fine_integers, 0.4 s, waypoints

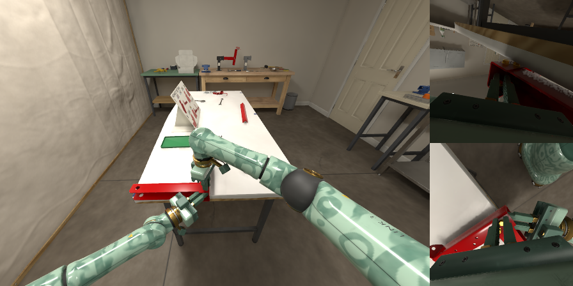R 537 34 79, -3 -4 -100, -93 37 1, 10. L 532 44 42, 69 -72 2, 72 69 -4, 10. Base. Head 0 35. Camera 178 1 533, 82 0 -57, 0 -100 0
53701,3363,7877,17382,-25677,234,977,53163,4383,4207,5978,14738,-6639,998,0,0,0,10,6118

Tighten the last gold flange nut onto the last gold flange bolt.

53391,3695,7819,4535,-30830,452,0,53133,4283,4217,5991,14743,-6658,0,5,4,2,8,6122
